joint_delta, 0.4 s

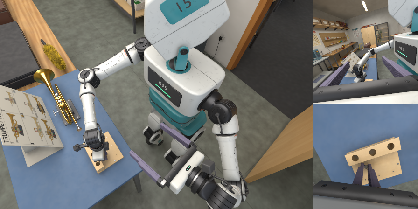R joints 73 19 -88 83 -105 84 -83, 483 -61 26, 0 0 -100, -55 -84 0, 15. L joints 31 45 13 120 -53 81 -30, 358 157 450, 10 -99 -13, -99 -9 -6, 128. Torso joints 381. Base. Camera 508 326 995, -40 -39 -83, -74 67 4

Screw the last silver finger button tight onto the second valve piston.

R557514534540548562515485 B500500500
